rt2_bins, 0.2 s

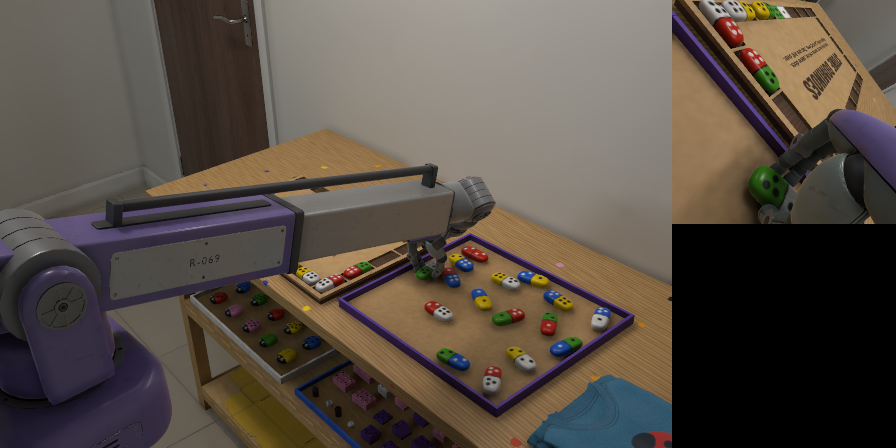R 822 91 25, 12 1 -99, -7 100 0, 24, tips 15 27 122, 24 67 123, 7 66 123, -8 30 73, -16 31 64. Base. Camera -158 -793 883, 56 67 -49, 74 -67 -6

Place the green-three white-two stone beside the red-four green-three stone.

0 128 131 145 128 128 128 228 128 128 128 128 128 128 128 128 128 128 128 127 129 127 126 128 128 128
